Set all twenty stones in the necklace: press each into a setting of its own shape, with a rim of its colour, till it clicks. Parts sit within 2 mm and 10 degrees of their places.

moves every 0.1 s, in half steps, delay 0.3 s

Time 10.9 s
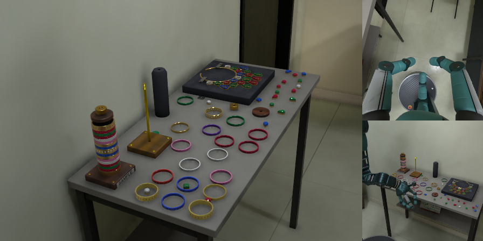C529 R650637542524585547570518431036t500473652i523513652m477513652e602609458

B503500499
B511500509
B523500519
B535501529
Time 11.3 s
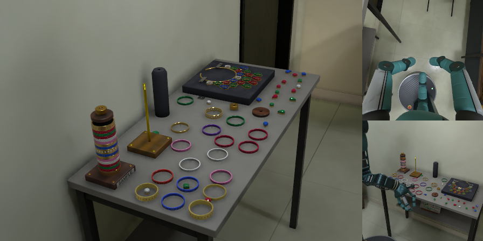C529 R654637540526585546567518428036t500473652i523513652m477513652e603609459

B546502537
B555502543
R496502505 B562503547
B565503551
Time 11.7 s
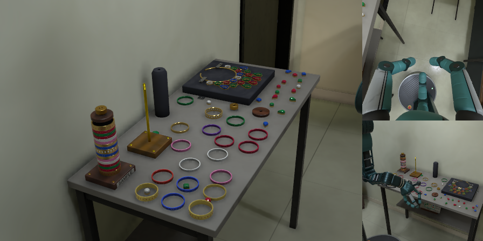C529 R646636552523585548571519433036t500473652i523513652m477513652e600609467

B566503552
B565503549
B563503548
B556503544
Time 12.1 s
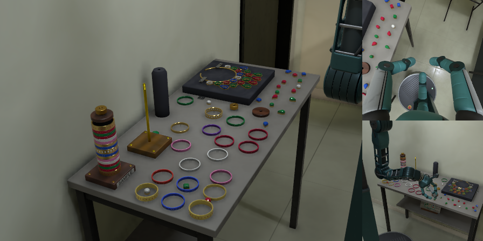C529 R621637581516585551580518443036t500473652i523513652m477513652e589609488

B548502537
B539501529
B528501520
B516501513
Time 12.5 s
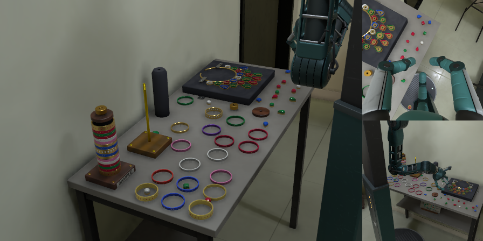C529 R591637607509585552588518456036t500473652i523513652m477513652e572609512

R505498495
hold
hold
hold
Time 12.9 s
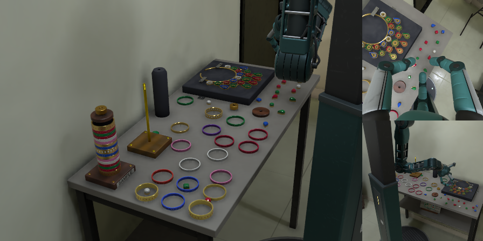C529 R582637613507585553590518460036t500473652i523513652m477513652e567609518

R498500502
hold
hold
hold
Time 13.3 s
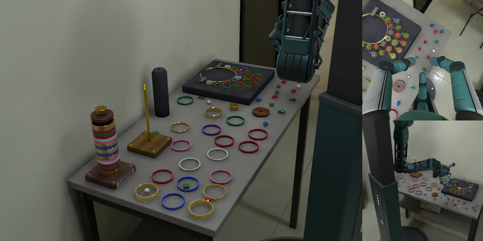C529 R583637612506585553590518460036t500473652i523513652m477513652e567609518

hold
R510526511481506505500t500501500 B500500500
R518554522461514510500t500505498i493496497m507496497
R527574532451518512500t500501500i498499500m502499500
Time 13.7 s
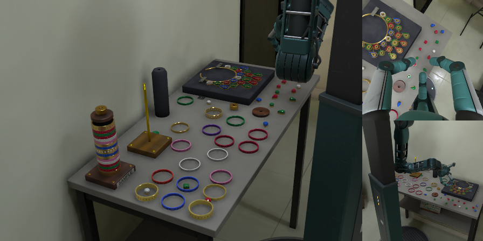C529 R583637612506585553590518460036t500473652i523513652m477513652e567609518

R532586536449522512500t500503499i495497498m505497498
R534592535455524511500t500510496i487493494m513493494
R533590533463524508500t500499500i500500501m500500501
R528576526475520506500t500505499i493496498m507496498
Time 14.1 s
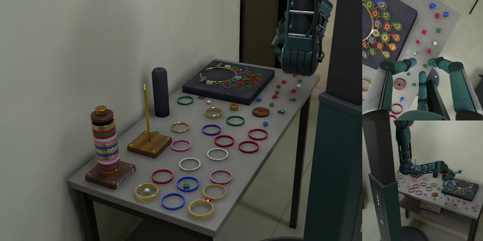C529 R587649616504596527584511447029t500476651i519511651m481511651e573610529

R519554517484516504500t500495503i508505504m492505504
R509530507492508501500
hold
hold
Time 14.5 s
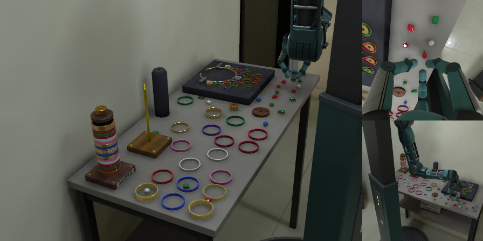C529 R593667622500600502574501433016t500481650i513507650m487507650e580608547

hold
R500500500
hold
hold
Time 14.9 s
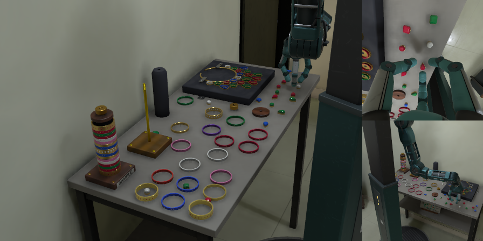C529 R594669623500600500572500431030t500476652i520512652m480512652e581607550

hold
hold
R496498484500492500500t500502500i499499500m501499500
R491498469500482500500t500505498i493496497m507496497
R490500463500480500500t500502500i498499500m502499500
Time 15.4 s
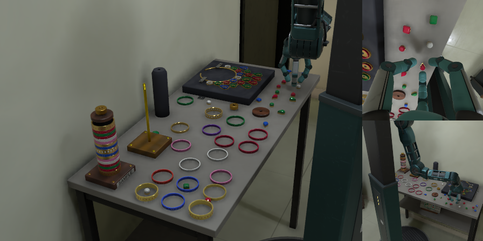C529 R594669623500600500572500431030t500476652i520512652m480512652e581607550

R491502469500482500500t500503499i496498498m504498498
R495504481500488500500t500510496i488493494m512493494
Rt500499500i500500501m500500501
R500500500t500505498i493496497m507496497
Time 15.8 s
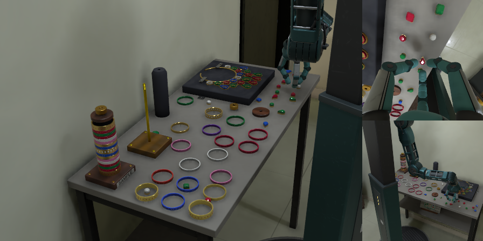C529 R593669617500600500580500440023t500480652i517510651m483510651e580608546

Rt500496503i506504504m494504504
Rt500503499i496497498m504497498
Rt500496502i506503503m494503503
hold
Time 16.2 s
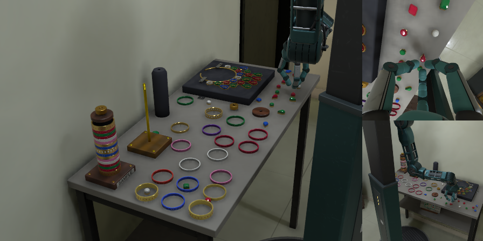C529 R592669615500600501582500443010t500485650i511506649m489506649e580608545

hold
R500500500500498500500
hold
R500500498500496500500
hold
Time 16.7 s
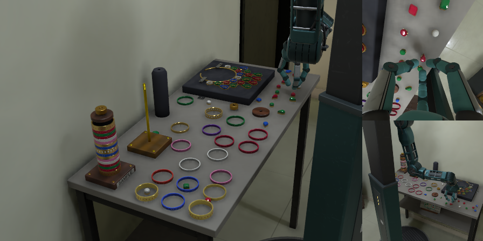C529 R592669615500600501582500443020t500481652i516509652m484509652e580608545

hold
hold
hold
hold
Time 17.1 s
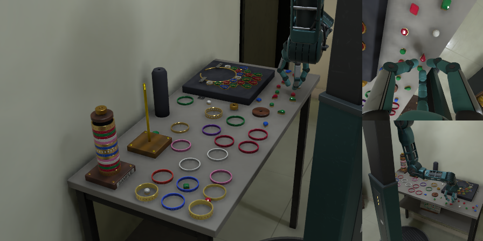C529 R592669615500600501583500445021t500481652i516509652m484509652e580608545

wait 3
R502516500
R502534500500498500500
R502538500
R500530500
R500522500
R500516500500500500500
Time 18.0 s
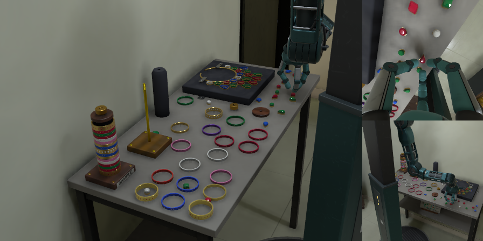C529 R592674615500600500584500445021t500481652i516509652m484509652e580608546

hold
R500502500
hold
hold
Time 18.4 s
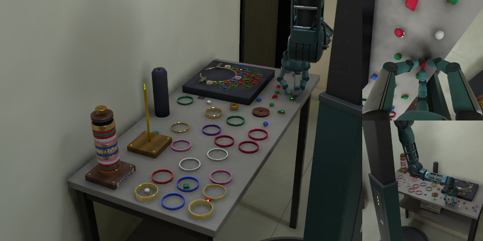C529 R593678615500600500584500445021t500481652i516509652m484509652e580608546

Rt500504500i496498500m504498500
hold
Rt500504500i496498500m504498500
Rt500504500i496498500m504498500
Rt500501500i498499499m502499499
Rt500504497i494496496m506496496
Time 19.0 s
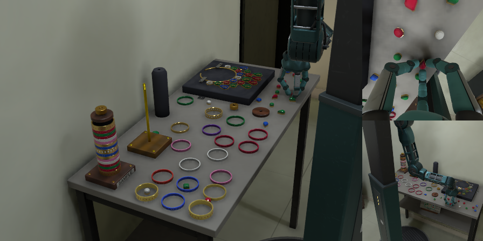C529 R593678615500600500584500445016t500484652i514508652m486508652e580608546

Rt500506497i492495495m508495495
hold
hold
hold
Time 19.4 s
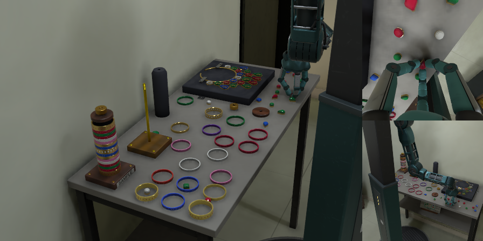C529 R592678615500600500584500445013t500485652i513507652m488507652e580608546

R500476500500498500500m507496497
R496450503500490500500
R487434510500468500500
R473432522500444500500
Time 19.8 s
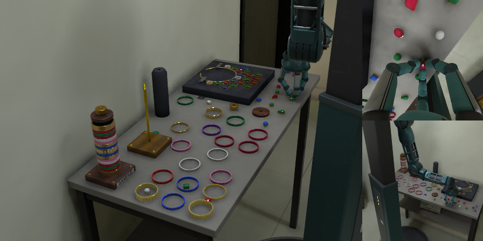C529 R592677615500600500584500446012t500485652i513507652m488507652e580608546

R455450537498426500500
R443472547498420500500
R435490553498420500500
R431496553500420500500
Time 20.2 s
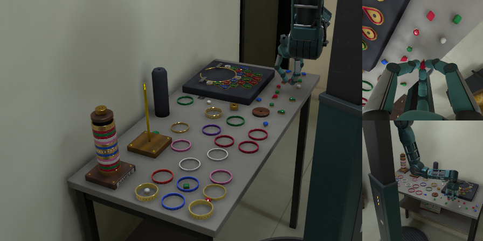C529 R587664619500600501598500479012t500485652i513507652m488507652e581606553

R431500553500422500500
R433500551500426502500
R446500543500440502500
R462502530500458500500
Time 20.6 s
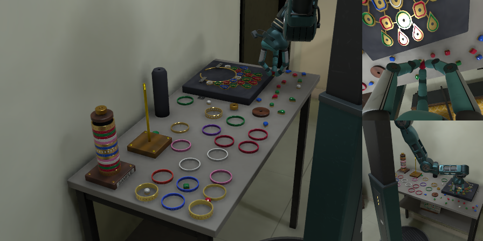C529 R575662629501600500595499531012t500485652i512507652m488507652e580601567

R480502515500478500500
hold
hold
hold
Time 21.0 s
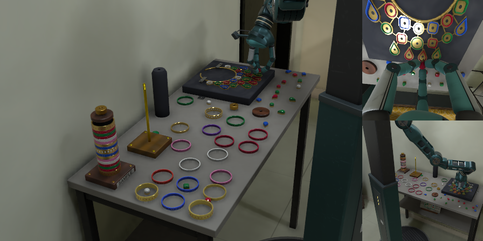C529 R564663637500600500576500565012t500485652i512507652m488507652e575591583

hold
hold
hold
R500516500
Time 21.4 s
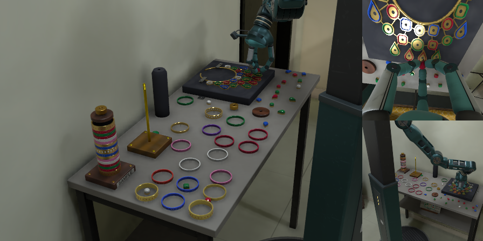C529 R564663637500600500575500566012t500485652i512507652m488507652e575590585

R502528500
R502528500
R500522502
R500516500t500506497i494496497
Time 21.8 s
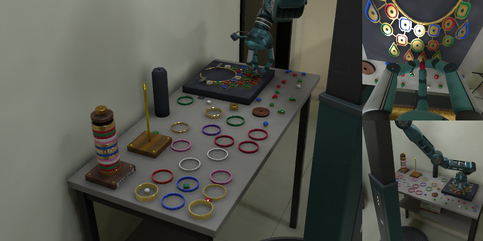C529 R564666637500600500576500566012t500485652i512507652m488507652e575589586

R500510500
R500506500
hold
hold
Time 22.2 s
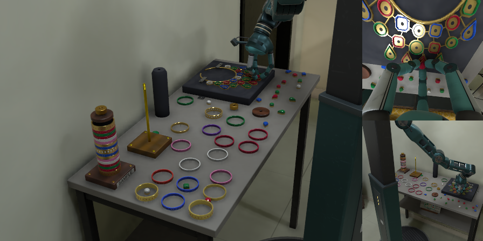C529 R564669637500600500576500566012t500485652i513507652m488507652e575587587

R500502502500498500500t500504498i495497498m505497497
Rt500501499i498499499m502499499
R500502500500498500500t500499500i501500500m499500500
Rt500499500i501501500m499501500
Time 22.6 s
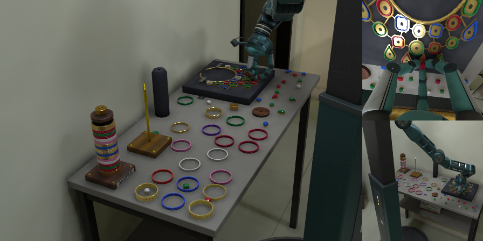C529 R564670637500600500575500566013t500485652i513507652m488507652e575586588

Rt500498500i502501500m498501500
R500500500i502501500m498501500
R500494500
R500490500t500499500
R500492500m499501500
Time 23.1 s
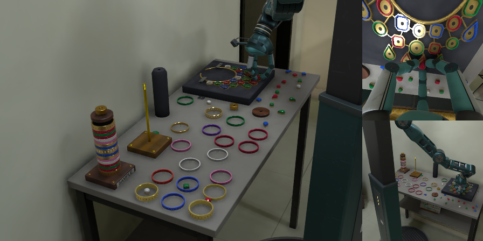C529 R564670637500600500575500567017t500482652i515508652m486508652e575586588

R500496500i501501500
hold
hold
R498490500t500502500i498499500m502499500
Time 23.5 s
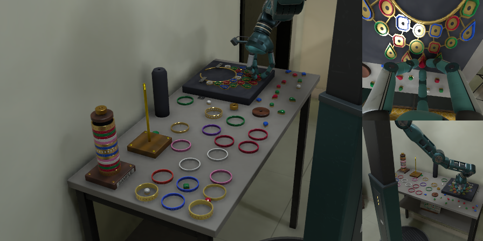C529 R564669637500600500575500567020t500482652i515509652m484509652e575587587

R494482503t500504500i496498500m504498500
R494486503
R494496503t500504500i496498500m504498500
Rt500504500i496498500m504498500
Rt500504500i496498500m504498500
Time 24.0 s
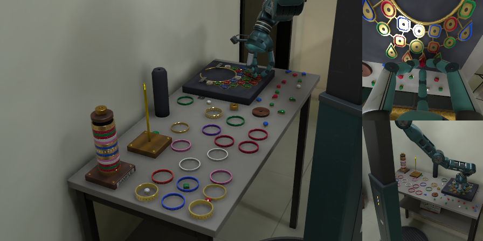C529 R564667638500600500575500567017t500483652i515509652m485508652e575588587

Rt500504500i496498500m504498500
R500504500t500504500i496498500m504498500
R500512498t500504500i496498500m504498500
R499518496t500504500i496497500m501500500
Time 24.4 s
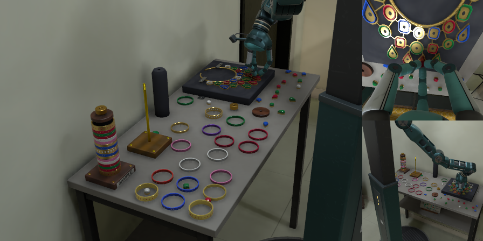C529 R563666638500600500575500567006t500489652i510506652m490506652e575587587

R497524494t500502499i496498498m505497498
R495530495t500504497i493496495m508495495
R495534495
R495538493
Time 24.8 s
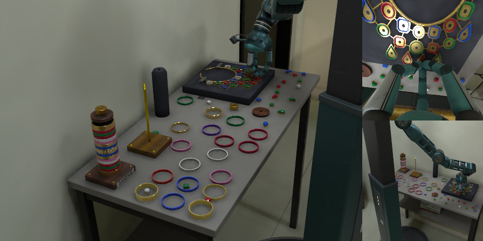C529 R564667638500600501575500566001t500492653i507504653m491505653e575586588

hold
R497536492
hold
hold
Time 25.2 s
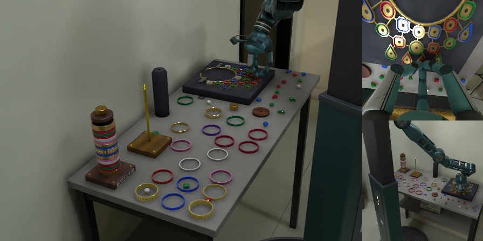C529 R564668638500600501575499566001t500492651i507504652m491505651e575585589

R495508497t500503499i495497497m507496499
R496484499500502500500t500496500i502501498m500500501
R498472486502512502500t500488501i510506500m491505501
R504468463507524503500t500486501i512507501m488507501
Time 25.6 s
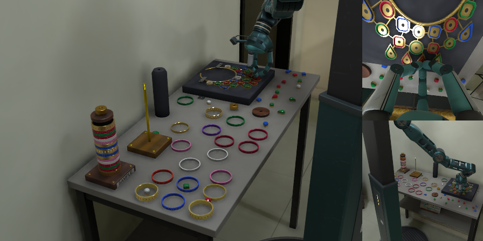C529 R564668638501600501575499566001t500492651i507504652m492505651e575586588

R513480427506538501500
R518492404502552502500
R518500394498560502500
R518504396496562503500
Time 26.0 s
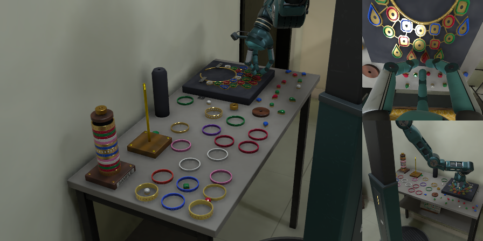C529 R565662631500600504584498553024t500478652i517510652m483510652e575598572

R517510398496562501500
R515516403496562501500
R513528427496550501500
R508540458498534500500
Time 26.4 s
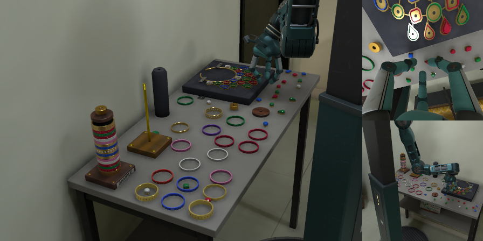C529 R568663609500600502599500512028t500477652i519511653m481511653e575608545

R503532483498518500500
hold
hold
hold
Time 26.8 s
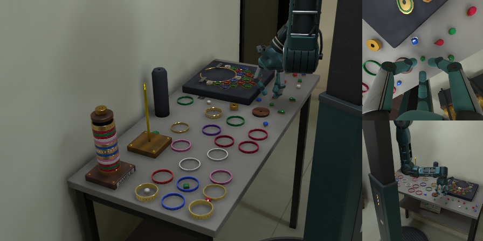C529 R570669598500600500599500484028t500477652i519511653m481511653e573610531

hold
hold
hold
hold
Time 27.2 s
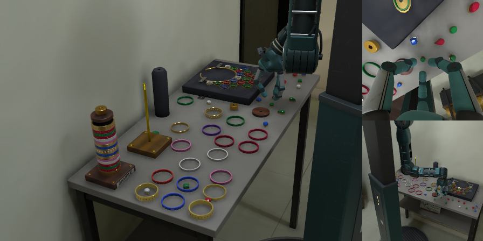C529 R570670598500600500599500484028t500477652i519511653m481511653e573610531

hold
R500518500
R502534500
R502536500
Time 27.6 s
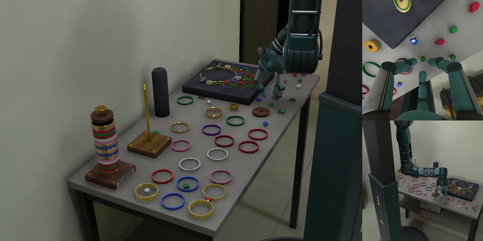C529 R570670598500600500599500484028t500477652i519511653m481511653e573610531

R500530500
R500524500
R500516500
R500508500
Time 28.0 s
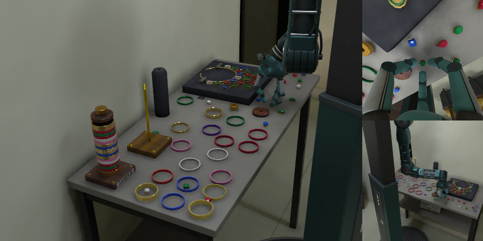C529 R570676598500600500599500484028t500477652i519511653m481511653e573610532

hold
Ri501501500
hold
Rt500503500i498499500m502499500
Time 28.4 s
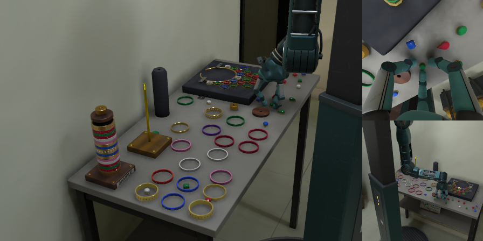C529 R570678598500600500599500484028t500477652i519511652m481511652e573610532

Rt500505500i496498500m504498500
hold
Rt500505500i496498500m504498500
Rt500505500i496498500m504498500
Rt500505500i496498500m504498500
Rt500505500i496498500m504498500
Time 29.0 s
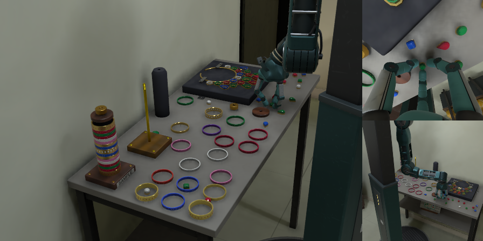C529 R570678598500600500599500484019t500482652i515509652m484509652e573610532

Rt500500499i496498500m499500500
Rt500503498i497498498m503498498
Rt500506497i493496496m508496496
Rt500507497m509495495
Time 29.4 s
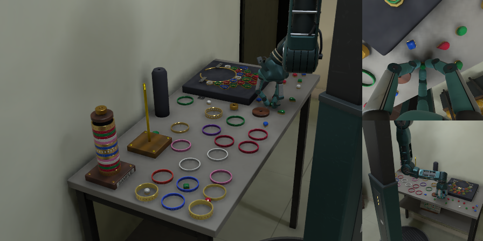C529 R570678598499600500599501484013t500486653i513507653m486508653e573610532

Ri493496496
Rm508495496
hold
hold
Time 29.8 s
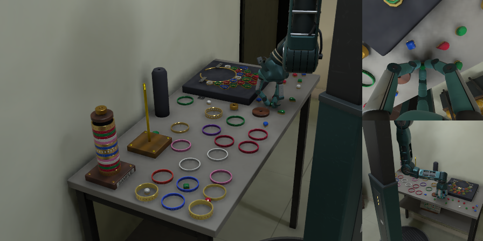C529 R570678599500600500599500484011t500487652i512507652m487508652e573610532

R500474498
R496446501500502500500
R484430515
R468432527500502500500
R450452546500500498500
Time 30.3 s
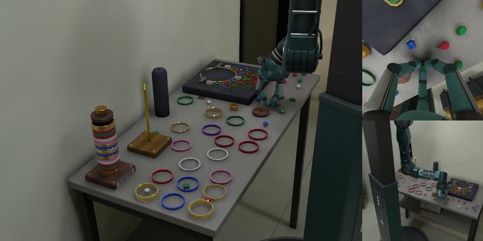C529 R570675598500600500599500484011t500487652i512507652m487508652e573610531

R436478556498496500500
R431492563
R429498566
R429500564
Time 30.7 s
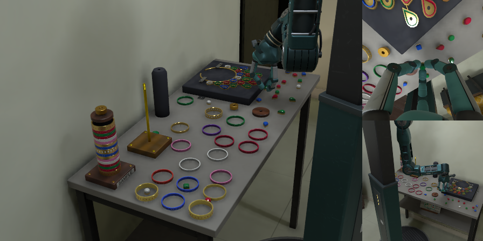C529 R562663605501600500599499484011t500487652i512507652m487508652e573609539

R433500561
R445500549
R459502537502502500500
R479502519
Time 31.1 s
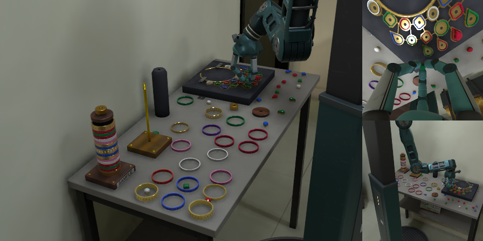C529 R549663617500600499599500485011t500487652i512507652m487508652e571607549

hold
hold
hold
hold
